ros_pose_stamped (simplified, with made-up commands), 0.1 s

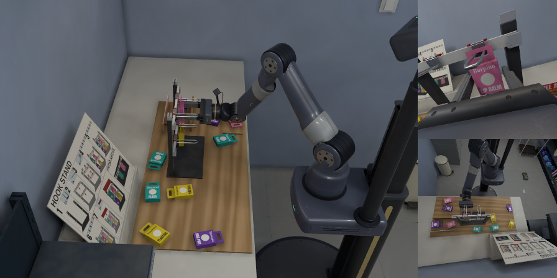R 608 -271 213, 100 0 1, 0 -100 0, 66. Base. Camera 498 1147 1277, 0 -76 -65, -100 -2 3
pose: {position: {x: 0.6077, y: -0.2712, z: 0.2128}, orientation: {x: 0.705, y: -0.002, z: 0.709, w: 0.000}}
gripper: {position: 0.0660}
base: {forward: 0.0000, left: 0.0000, turn_left: 0.000}

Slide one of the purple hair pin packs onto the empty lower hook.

pose: {position: {x: 0.6079, y: -0.2710, z: 0.2123}, orientation: {x: 0.705, y: -0.003, z: 0.709, w: 0.001}}
base: {forward: 0.0001, left: -0.0001, turn_left: 0.000}
